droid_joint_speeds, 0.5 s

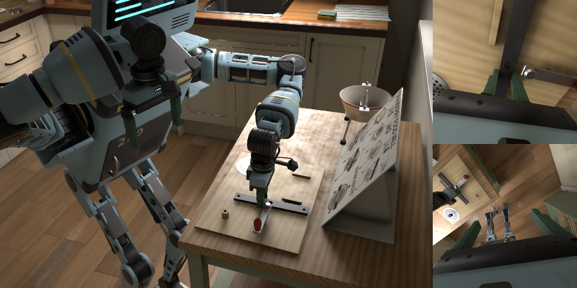R joints 160 39 -89 105 -52 106 -108, 397 -170 389, 0 0 -100, 0 -100 0, 110. L joints 118 35 -104 111 83 -77 98, 461 137 21, 1 0 -100, 36 -93 0, 27. Torso joints 368. Base. Camera 1018 -642 853, -57 61 -55, 75 67 -4

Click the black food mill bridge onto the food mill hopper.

[0.00, 0.00, 0.00, 0.00, 0.00, 0.00, 0.00, 0.00, 0.12, 0.08, 0.09, 0.07, 0.14, -0.12, -0.11, 1.00, 0.000, 0.000, 0.000, 0.000]
